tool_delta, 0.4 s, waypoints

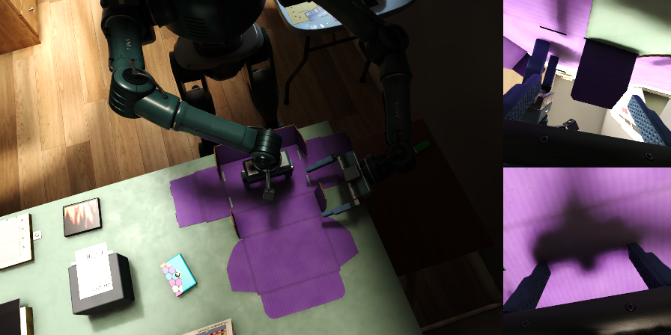R -10 942 359, 0 100 0, -96 0 -27, 100. L 118 891 310, -87 44 -22, 27 6 -96, 110. Base. Camera 1259, -5 92 39, 100 6 0

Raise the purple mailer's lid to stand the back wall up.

R500501510500499499500 L543504528500500500500 B499500500
